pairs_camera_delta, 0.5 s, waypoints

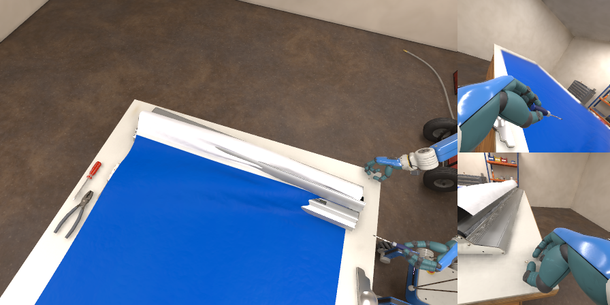R 621 109 1313, -44 76 48, -68 -63 36, 5, tips 18 33 106, 18 61 108, 6 43 74. L 550 296 918, -87 -17 46, 41 -77 49, 7, tips 14 -36 124, 23 -58 125, 6 -58 125. Base. Camera 1161, 4 -52 -85

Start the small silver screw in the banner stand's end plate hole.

R: position x=-8 y=+11 z=+4 rotation rx=+0.0 ry=+0.0 rz=+0.0 grip=+1 thumb thumb_x=+0 thumb_y=+0 thumb_z=+0 index index_x=+0 index_y=+0 index_z=+0 middle middle_x=+0 middle_y=+0 middle_z=+0 | L: position x=+0 y=+0 z=+0 grip=-7 thumb thumb_x=+2 thumb_y=-18 thumb_z=-7 index index_x=-1 index_y=+10 index_z=-3 middle middle_x=+0 middle_y=+6 middle_z=-3
